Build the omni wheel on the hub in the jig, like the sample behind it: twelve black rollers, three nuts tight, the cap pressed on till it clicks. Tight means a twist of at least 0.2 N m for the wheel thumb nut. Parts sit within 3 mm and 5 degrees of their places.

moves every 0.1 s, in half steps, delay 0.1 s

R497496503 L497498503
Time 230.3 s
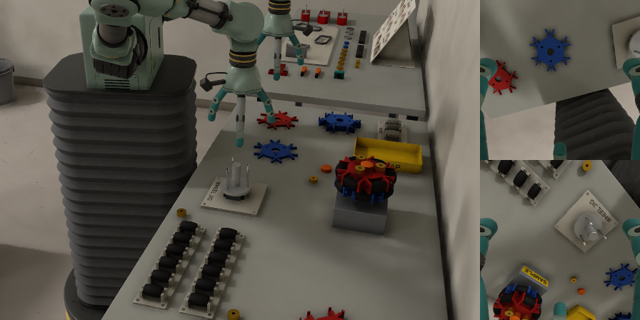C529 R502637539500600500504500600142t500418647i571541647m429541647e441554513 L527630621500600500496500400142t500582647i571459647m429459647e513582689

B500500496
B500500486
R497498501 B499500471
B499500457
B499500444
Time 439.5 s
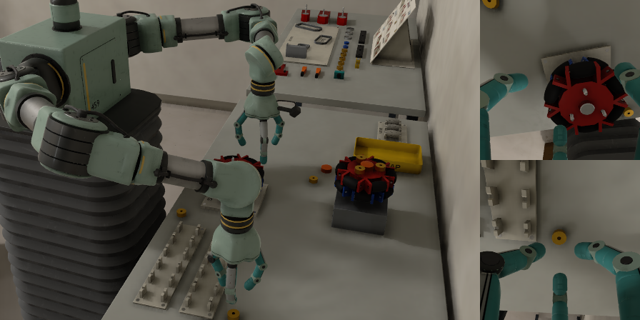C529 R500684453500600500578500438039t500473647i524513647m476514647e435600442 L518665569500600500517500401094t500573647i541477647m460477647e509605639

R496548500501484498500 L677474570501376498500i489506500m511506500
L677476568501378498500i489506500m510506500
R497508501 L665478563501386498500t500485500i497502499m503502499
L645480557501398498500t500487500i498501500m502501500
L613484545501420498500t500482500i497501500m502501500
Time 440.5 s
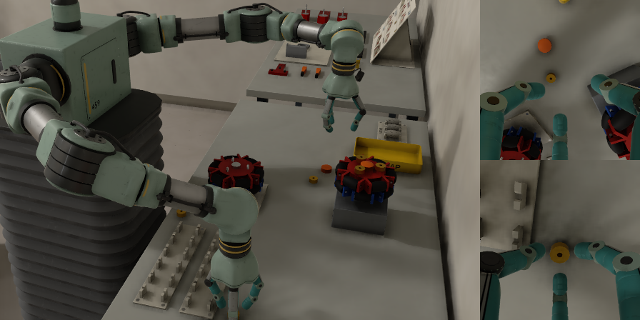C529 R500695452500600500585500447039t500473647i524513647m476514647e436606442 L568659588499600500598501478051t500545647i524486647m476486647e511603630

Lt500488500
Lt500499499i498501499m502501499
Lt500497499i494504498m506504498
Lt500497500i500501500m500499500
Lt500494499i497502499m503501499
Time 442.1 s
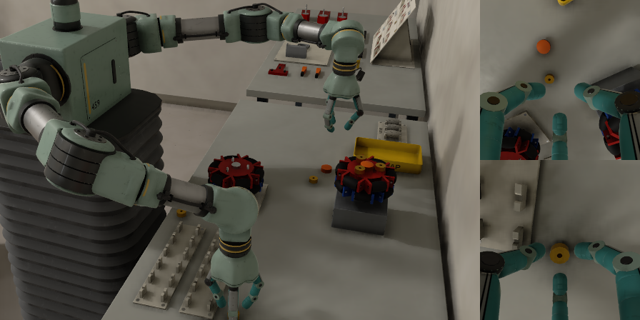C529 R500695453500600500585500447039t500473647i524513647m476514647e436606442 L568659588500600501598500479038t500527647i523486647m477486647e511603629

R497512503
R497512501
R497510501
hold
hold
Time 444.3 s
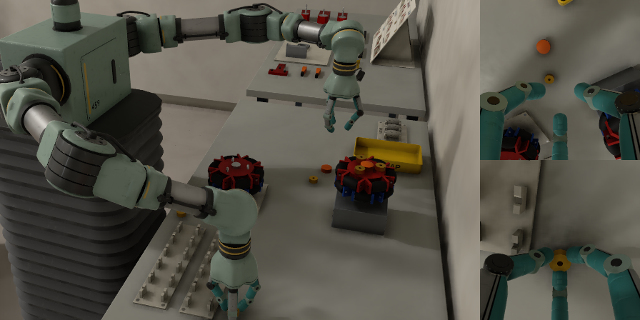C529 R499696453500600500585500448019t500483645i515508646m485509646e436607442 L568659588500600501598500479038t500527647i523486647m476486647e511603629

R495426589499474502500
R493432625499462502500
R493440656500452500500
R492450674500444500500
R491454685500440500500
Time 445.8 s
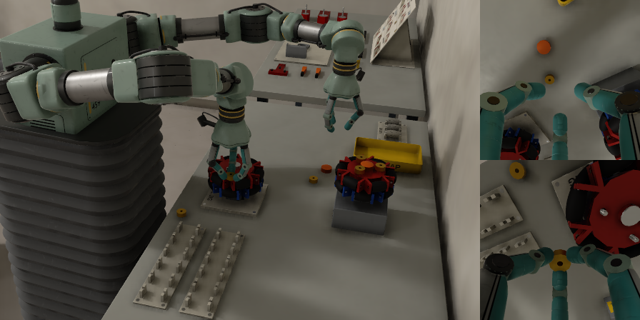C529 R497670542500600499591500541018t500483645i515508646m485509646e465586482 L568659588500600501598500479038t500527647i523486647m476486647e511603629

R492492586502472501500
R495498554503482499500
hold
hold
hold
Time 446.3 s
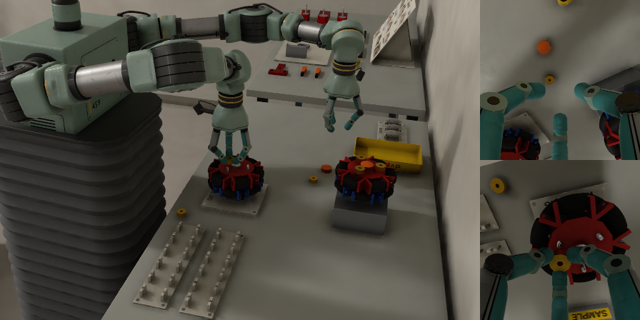C529 R496669557500600500583500555018t500483645i515508646m484509646e470585496 L568659588500600500598500479038t500527647i523486647m476486647e511603629

hold
hold
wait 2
R495498496
hold
hold
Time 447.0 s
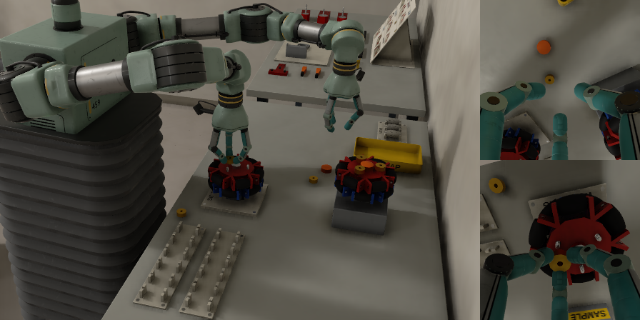C529 R496669557500600500583500556018t500483645i515508646m484509646e470585496 L568659588500600500598500479038t500527647i523486647m476486647e511603629

hold
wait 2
R496500498
R494504500
R491508501
R488510502
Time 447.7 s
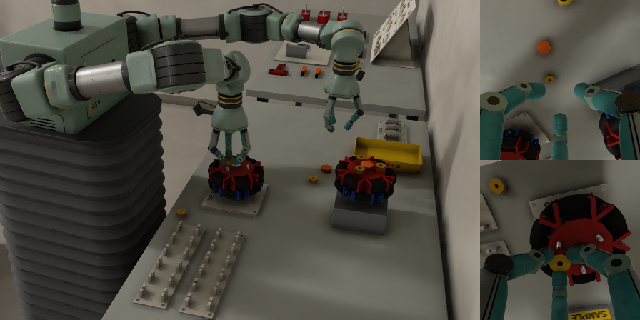C529 R495669557500600500583500556018t500483645i515508646m484509646e470586496 L568659588500600500598500479038t500527647i523486647m476486647e511603629

R489510500
R491512501
R494512500
R496514498
R496514498
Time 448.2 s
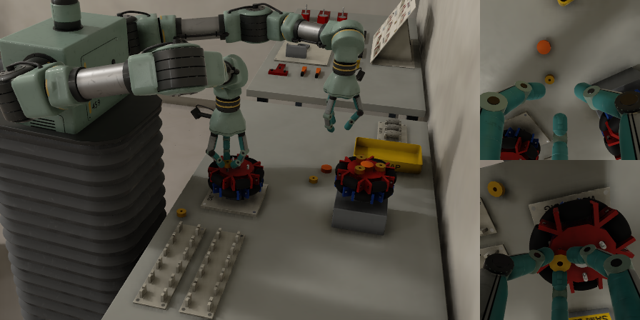C529 R494672557500600500583500556018t500483645i515508646m484509646e471587496 L568659588500600500598500479038t500527647i523486647m476486647e511603629

R496512498
hold
hold
hold
hold
R498498499500532500500
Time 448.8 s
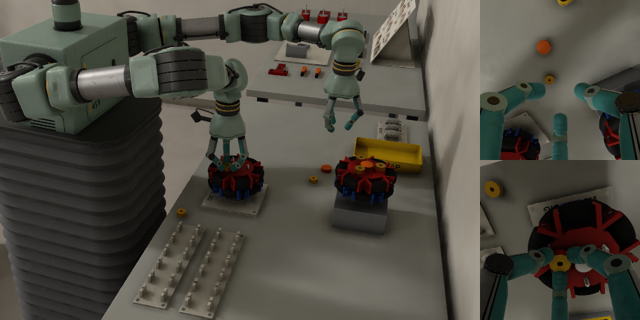C529 R494674557500600500583500556018t500483645i515509646m484509646e471589496 L568659588500600500598500479038t500527647i523486647m476486647e511603629

R498498499499568502500
R498498499499610502500
R498498499500636500500
R498498499500652500500
R498498499500660500500
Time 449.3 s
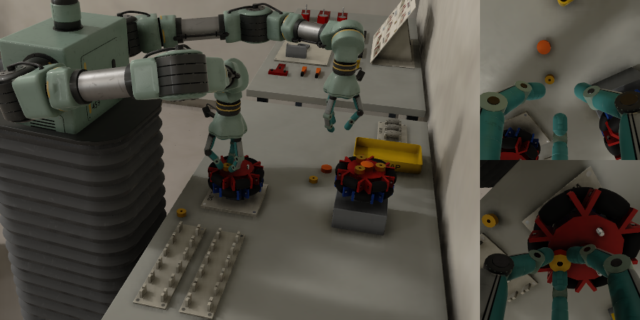C529 R494674557500600500600500506018t500483645i515508646m485509646e472590496 L568659588500600500598500479038t500527647i523486647m476486647e511603629

R498498499500662500500
R498498499500664500500
R498498499500662500500
R496498498500664500500
R496498498500664500500e503534488
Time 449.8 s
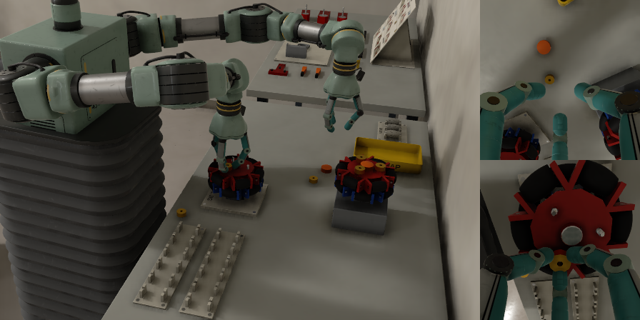C529 R495674557500600500556500417018t500483645i515508646m485509646e472593494 L568659588500600500598500479038t500527647i523486647m476486647e511603629

R496498498500664500500
R496498498500662500500
R496498498500662500500
R496498498500662500500
R496498498500664500500
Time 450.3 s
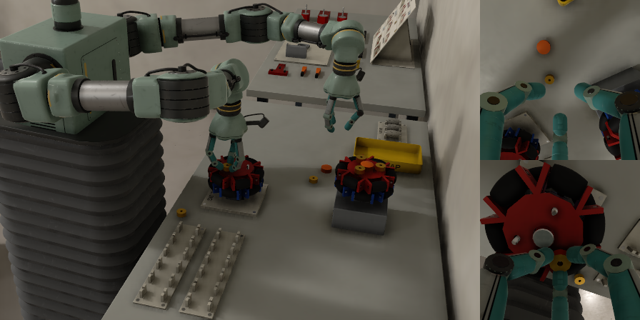C529 R495674557500600500456500410018t500483645i515508646m485509646e472599492 L568659588500600500598500479038t500527647i523486647m476486647e511603629

R496498498500664500500
R496498498500664500500
R496498500500664500500e502544496
R496498500500664500500
R496498500500664500500
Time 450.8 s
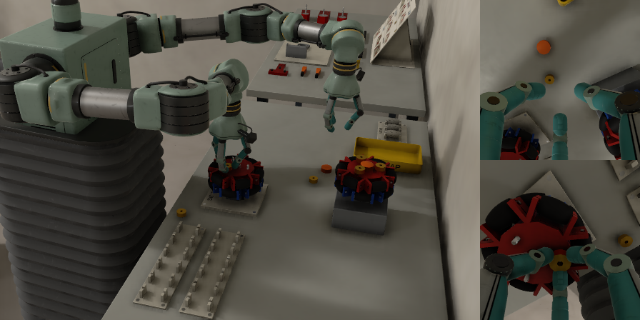C529 R495674557500600500400500494018t500483645i515508646m485509646e473605491 L568659588500600500598500479038t500527647i523486647m476486647e511603629

R496496500500664500500t499510495i484494492
R496496500500664500500
R496498500500664500500
R497496501500662500500e498554499
R497498501500662500500
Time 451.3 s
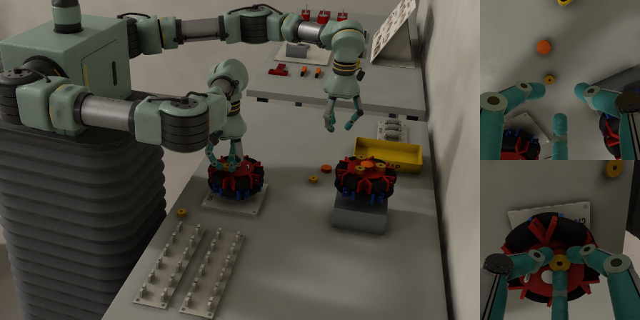C529 R494674557500600500446500584019t500483645i515508646m485508646e473613490 L568659588500600500598500479038t500527647i523486647m476486647e510603629

R497496501500662500500
R497498501500664500500
R498496499500664500500
R498496499500656500500e494554508
R498496499500618500500
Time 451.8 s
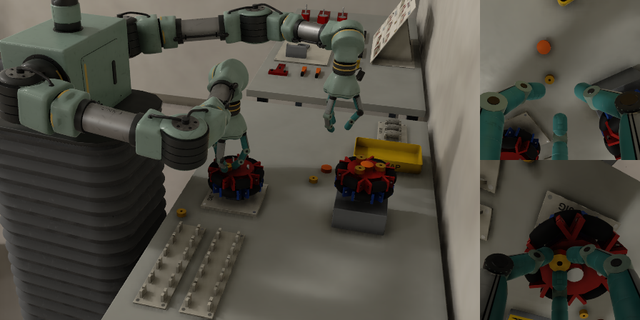C529 R494674557500600500546500589019t500483645i515508646m485508646e472623491 L568659588500600500598500479038t500527647i523486647m476486647e511603629

hold
hold
hold
hold
hold
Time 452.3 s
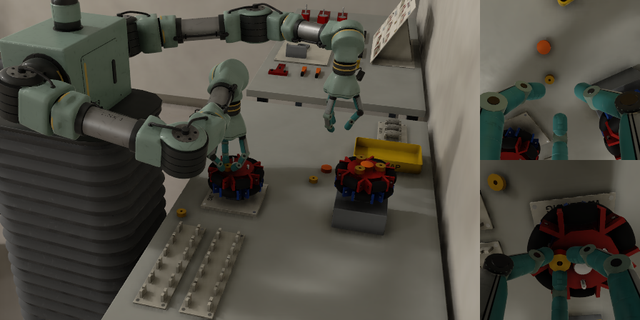C529 R494674557500600500578501563019t500483645i515508646m485508646e472628492 L568659588500600500598500479038t500527647i523486647m476486647e511603629

R498496499501488498500t499508497i489496495m512493494
R498494499501470498500t500503499i496498498m504497498
R498492499500442500500t500499500i501500500m499500500
R498490499500414500500t500498500i502501500m499502500
R498490499500382500500t500497500i503501500m498502500
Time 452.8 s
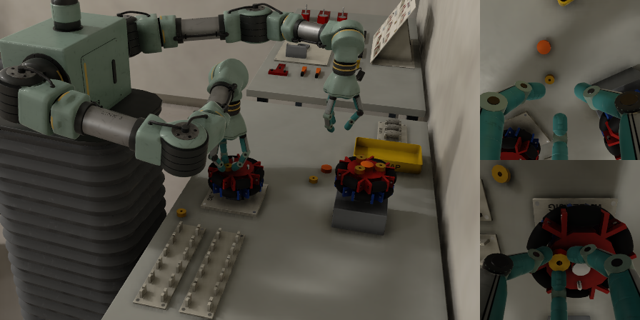C529 R494674557500600500566500575022t500481646i516509646m483508646e472627492 L568659588500600500598500479038t500527647i523486647m476486647e511603629

R496492498500358500500t500499499
R496496498500340500500
R496498498500334500500t500499500i502501500m499501500
R496498498500330500500t500498501i502502501m499501500e502456496
R496498498500328500500m499501500
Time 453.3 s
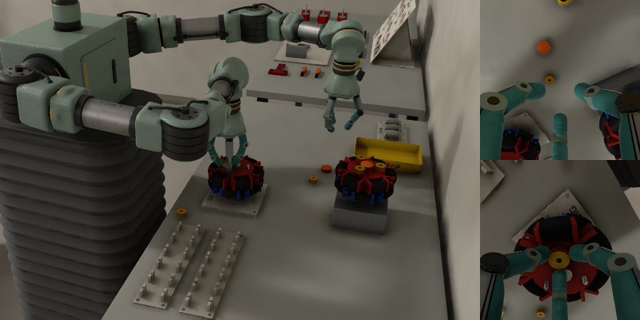C529 R494673557500600500479500598027t500479646i519510646m481510646e473618491 L568659588500600500598500479038t500527647i523486647m476486647e511603629

R496498498500328500500m499501500
R496496498500328500500t500499500
R496498498500328500500
R496496498500328500500
R498496499500328500500
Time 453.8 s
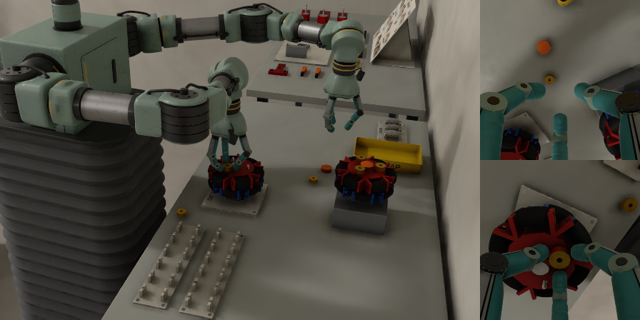C529 R494673557500600500403500525030t500477646i520511647m480511646e473609491 L568659588500600500598500479038t500527647i523486647m476486647e511603629

R498496499502328501500
R498498499502328501500
R496498498502328501500e497472501
R496498498501328498500
R496496498501328498500
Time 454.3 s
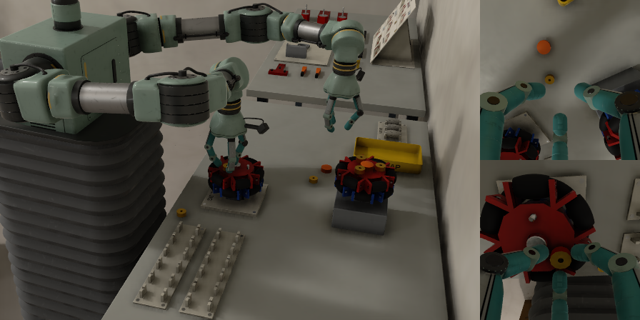C529 R494673557499600500435500424030t500477646i520511647m480511646e473601492 L568659588500600500598500479038t500527647i523486647m476486647e511603629

R496498498501328498500
R498496499500328500500
R496498498500328500500
R498496499500328500500
R496498498500328500500
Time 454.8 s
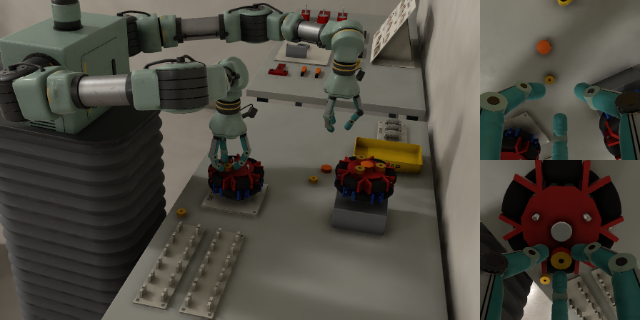C529 R494673557500600500539500408030t500477646i520511647m480511646e472595493 L568659588500600500598500479038t500527647i523486647m476486647e511603629

R496496498500328500500
R498498499500328500500
R498498499500328500500
R498498499500328500500
R498498499500336500500
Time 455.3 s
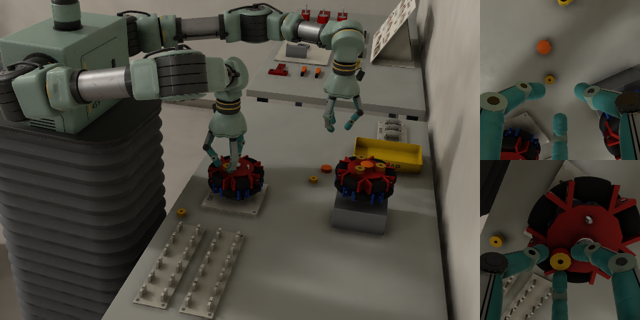C529 R494673557500600500600500493030t500477646i520511647m480511646e472590495 L568659588500600500598500479038t500527647i523486647m476486647e511603629

R496496498500376500500
hold
R496498498
hold
hold
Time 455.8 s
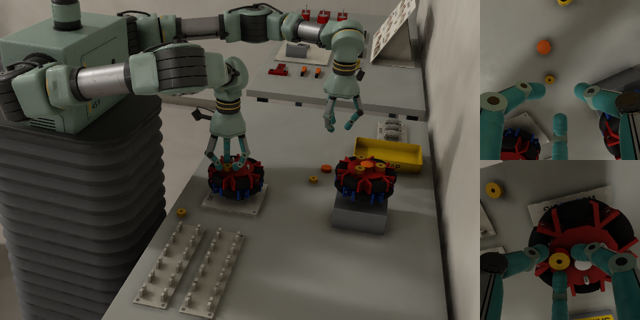C529 R494673557500600499584500555030t500477646i520511647m480511646e471587497 L568659588500600500598500479038t500527647i523486647m476486647e511603629

hold
R496498498500512500500t500503500i496498500m503498500
R498500499500530500500t500511500i490494500m510495500
R498502499500558500500t500509501i493496500m507496500e503520493
R499504497500586500500t500502499i496497498m504498498
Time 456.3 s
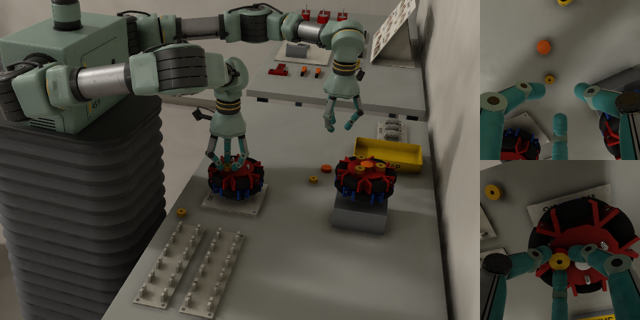C529 R495673557500600499587501549021t500482647i515509647m483510647e471588497 L568659588500600500598500479038t500527647i523486647m476486647e511603629

R499504497501618498500t500505495i491495493m509494493
R498504499500642500500t500510493i485492490m515490490
R496500498500660500500i485493491
R496498498500668500500m512491493
R496498498501672498500i487494493
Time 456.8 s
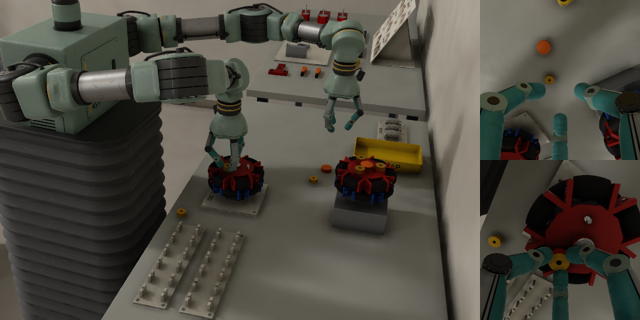C529 R495674557499600500596500472019t500482645i514508645m485509645e472591495 L568659588500600500598500479038t500527647i523486647m476486647e511603629

R496498498501672498500
R496498498500672500500
R496498500500672500500
R496498500500672500500e503540488
R497498501500672500500
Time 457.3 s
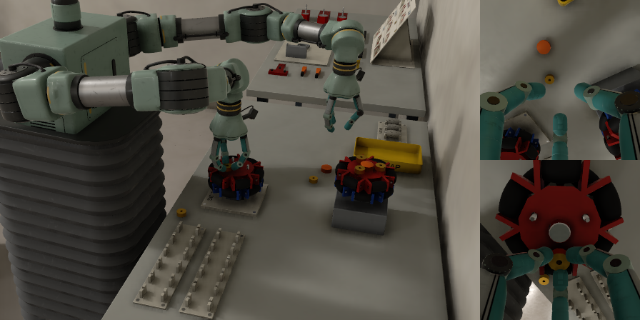C529 R495674557499600500518500402019t500482645i514508645m485509645e472595493 L568659588500600500598500479038t500527647i523486647m476486647e511603629

R496498500500672500500
R498498499500674500500m512489493
R498498499500674500500
R498498499500674500500
R497498501500672500500
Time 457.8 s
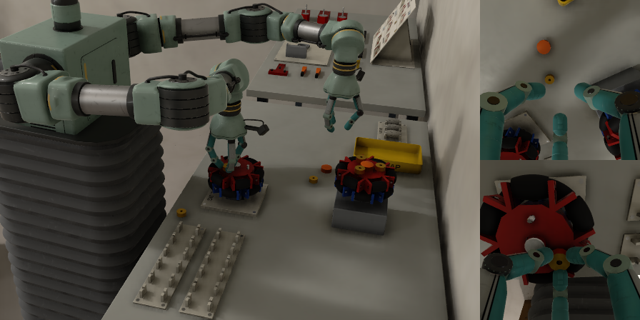C529 R494674557499600500420500441019t500482645i514508645m485509645e473602491 L568659588500600500598500479038t500527647i523486647m476486647e511603629

R497498501500672500500
R497498501498672499500
R500498500498672499500
R500498500498672499500
R500498500501672498500e499556502
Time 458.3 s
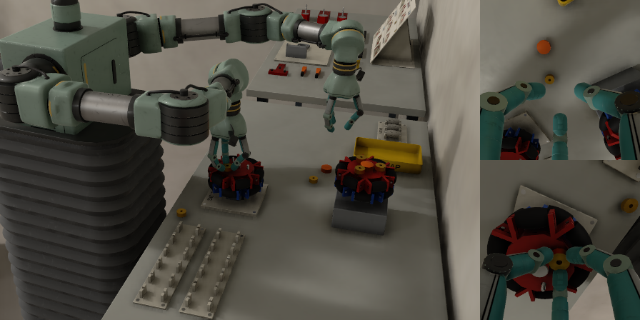C529 R494674557500600500411500545019t500482645i514508645m485509645e473609491 L568659588500600500598500479038t500527647i523486647m476486647e511603629

R500498500501672498500
R498498499500672500500
R499498497500674500500
R498498499500674500500
R499498497500674500500
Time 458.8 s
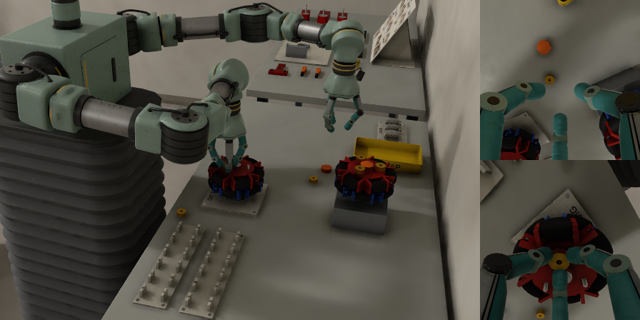C529 R494674557500600500501500600019t500482645i514508645m485509645e472619491 L568659588500600500598500479038t500527647i523486647m476486647e511603629

R499498497500664500500
R499498497500622500500
R498498499500574500500
hold
hold
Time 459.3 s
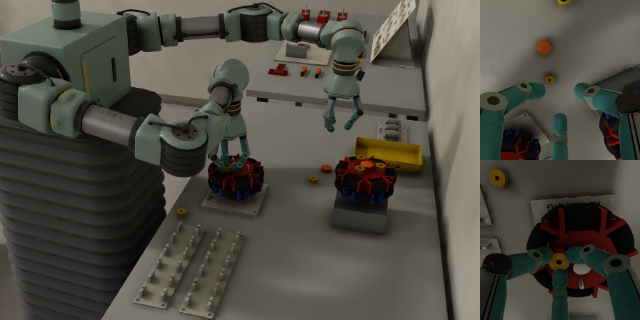C529 R495674557500600500576500565019t500482645i514508645m485509645e472627492 L568659588500600500598500479038t500527647i523486647m476486647e511603629

Rt500507497i492495496m506492496
hold
R497496497500498500500t500505498i494497497m505494497
R497496497500488500500t500502499i498499499m502498499
R497494497500470500500t500500499i500501500m500501500
R496492498500442500500t500498500i501501500m499501500
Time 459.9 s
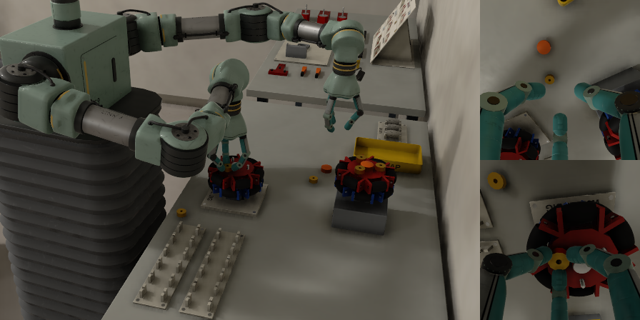C529 R495674557500600500576501565021t500481646i515508646m484508646e472627492 L568659588500600500598500479038t500527647i523486647m476486647e511603629

R496492498501414498500t500498500i502501500m498501500
R496492498501382498500
R496494498500358500500m499501500
R498496499500342500500
R498496499500334500500t500499500i502501500m499501500
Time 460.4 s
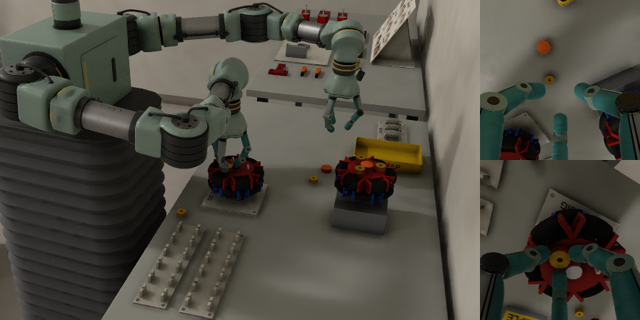C529 R495673557500600500522500598025t500479646i517510646m482510646e472621491 L568659588500600500598500479038t500527647i523486647m476486647e511603629

R498498499500330500500t500498501m498501501
R496498498500328500500e502454496
R496498498500328500500i502501501m498501501
R496496498500328500500m499501500
R496496498500328500500
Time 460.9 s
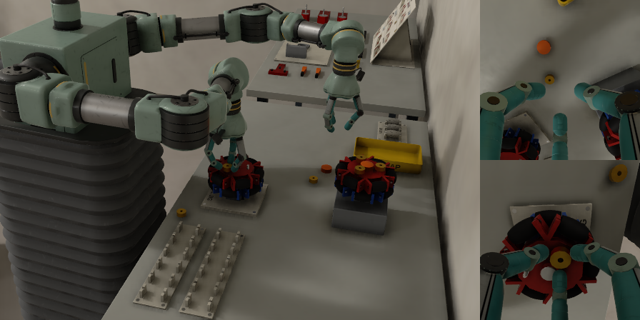C529 R495674557500600500423500564030t500477646i520511646m480511647e473612490 L568659588500600500598500479038t500527647i523486647m476486647e511603629

R496496498500328500500
R496498498500328500500
R498498499500328500500
R498498499500328500500
R498496499500328500500
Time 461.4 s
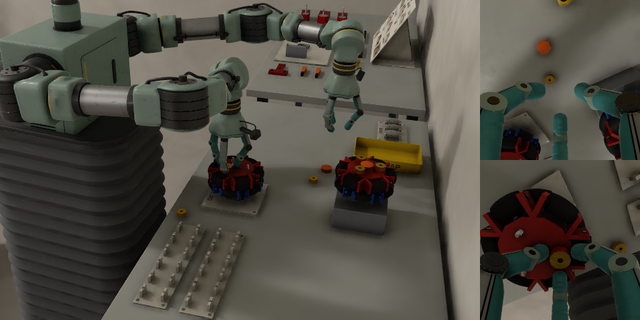C529 R495673557500600500408500460030t500477646i520511647m480512646e473603491 L568659588500600500598500479038t500527647i523486647m476486647e511603629

R496496498500328500500
R496496498502328501500
R496498498502328501500
R496498498502328501500e500480506
R498498499501328498500
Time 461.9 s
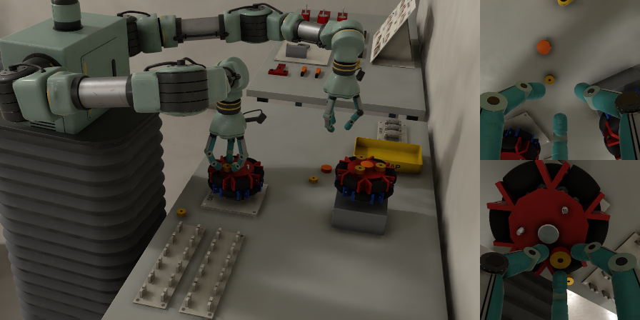C529 R495673557500600500495500400030t500477646i520511647m480512646e472596493 L568659588500600500598500479038t500527647i523486647m476486647e511603629

R498498499501328498500
R498498499501328498500
R496498498500328500500
R496496498500328500500
R496496498500328500500
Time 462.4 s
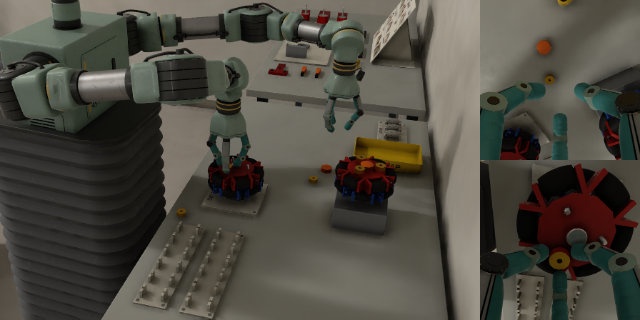C529 R495673557500600500587500451030t500477646i520511647m480512646e472591494 L568659588500600500598500479038t500527647i523486647m476486647e511603629

R498496499500328500500
R498498499500336500500
R498498499500376500500
hold
R496498498500466500500
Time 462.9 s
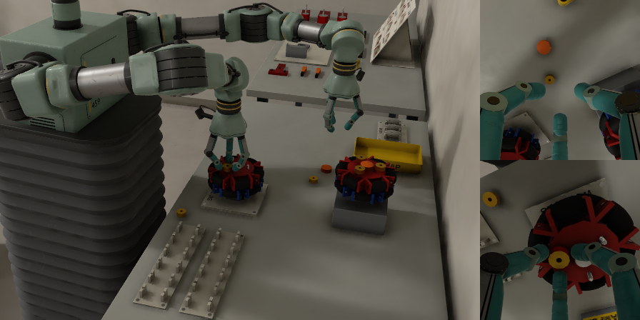C529 R495673557500600500588500548030t500477646i520511647m480512646e471588496 L568659588500600500598500479038t500527647i523486647m476486647e511603629

hold
hold
hold
hold
R496500498500514500500t500504500i496498500m503498500
R496502498500530500500t500511500i490495500m510494500
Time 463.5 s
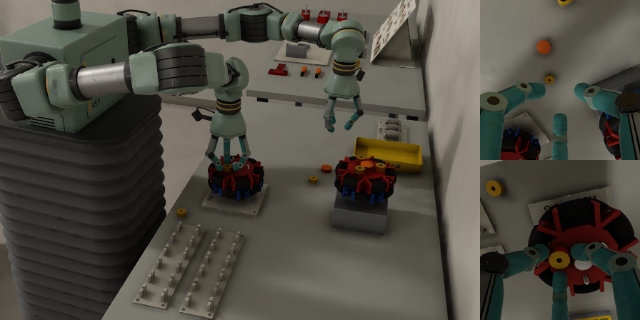C529 R495673557500600500583500556030t500477646i520511647m480511646e471587496 L568659588500600500598500479038t500527647i523486647m476486647e511603629

R496504498500558500500t500503499i495497498m505497498
R496504498500586500500t500500499i497499500m501500500
R496504498500618500500t500505498i494497497m505497497e505526493
R498502499500644500500t500511497i488494495m511493495
R498500499500660500500t500515494i482491490m517489491
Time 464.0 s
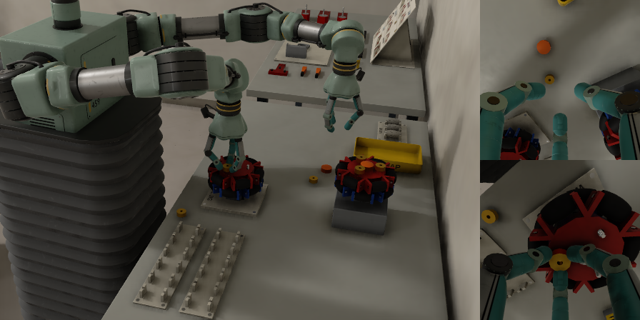C529 R494674557499600500599501512020t500482646i516508647m484510646e472589496 L568659588500600500598500479038t500527647i523486647m476486647e511603629

R498500499500668500500m516488491
R496498498500670500500i483493491
R496498498500672500500
R496498498500672500500i483494491
R496498498500672500500e503536488
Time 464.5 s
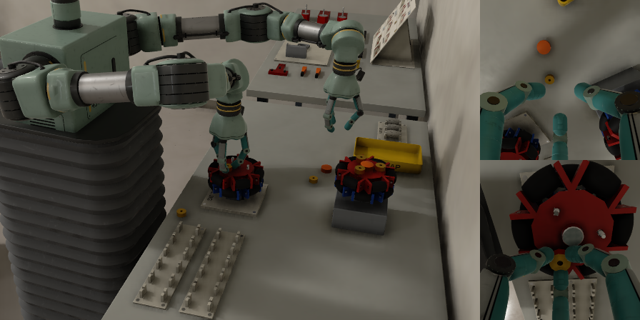C529 R495674557499600500558501419018t500483646i515507646m485510646e472593494 L568659588500600500598500479038t500527647i523486647m476486647e511603629

R496498498498672499500
R496498498500672500500
R496498498500674500500i482494491m515487491
R496498498500674500500
R496498498500672500500
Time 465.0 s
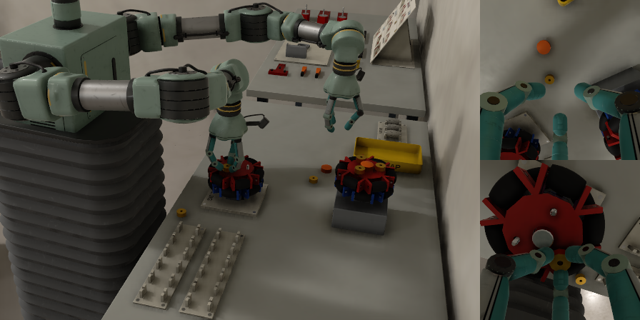C529 R495674557500600500453500412018t500484646i515507646m485510646e473599492 L568659588500600500598500479038t500527647i523486647m476486647e511602629

R496498498500672500500
R496498500500672500500
R496498500500672500500e502550496
R496498500500672500500i482495491m515486490
R497498501500672500500
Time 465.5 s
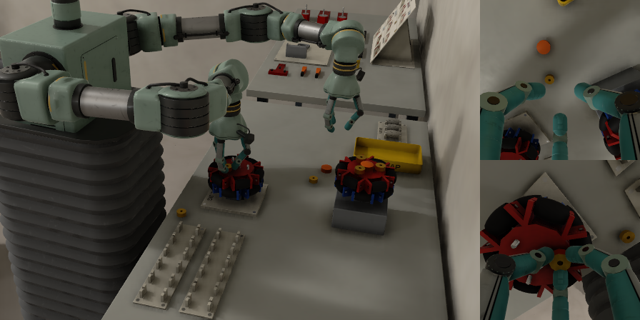C529 R495674557500600500400500503018t500484646i515507646m485509646e473606491 L568659588500600500598500479038t500527647i523486647m476486647e511602629

R497498501500674500500
R497498501500674500500
R497498501500674500500
R497498501500672500500
R500498500500672500500
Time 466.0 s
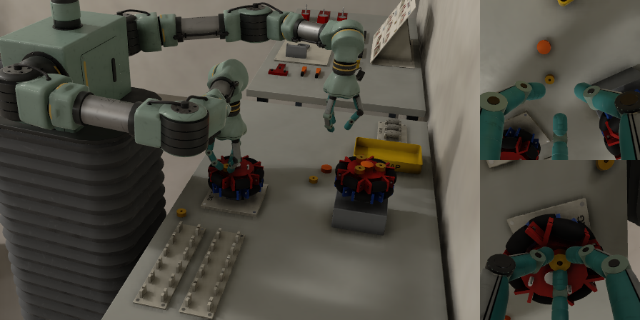C529 R494674557500600500458500591018t500483646i514508646m485509646e473615490 L568659588500600500598500479038t500527647i523486647m476486647e511603629

R500498500500672500500
R500498500500672500500e494560508
R500496500500664500500
R498498499500624500500
hold
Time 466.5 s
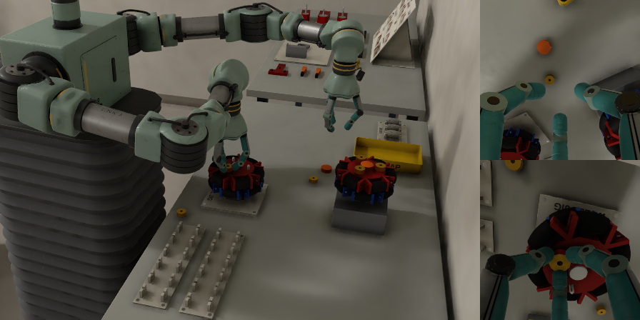C529 R494674557500600500561501579018t500483646i514508646m484509646e472625492 L568659588500600500598500479038t500527647i523486647m476486647e511603629

R498498499501534498500
hold
Rt500511495i485497493m513488492
Rt500512494i483496492m514488491
R498498499500500500500t500513494i483495491m515487490
